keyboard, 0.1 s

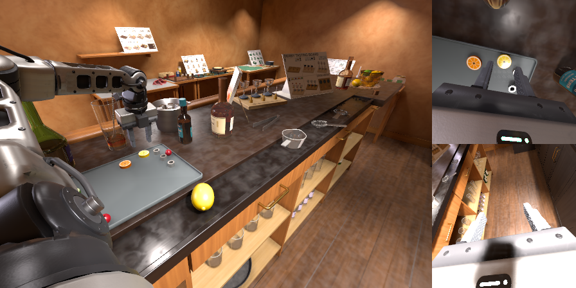R 519 136 65, 55 53 65, 77 0 -64, 76. L -254 315 570, -12 99 12, 74 1 67, 43. Base. Head 48 30. Camera 383, 0 50 87, 100 0 0

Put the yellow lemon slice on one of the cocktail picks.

-
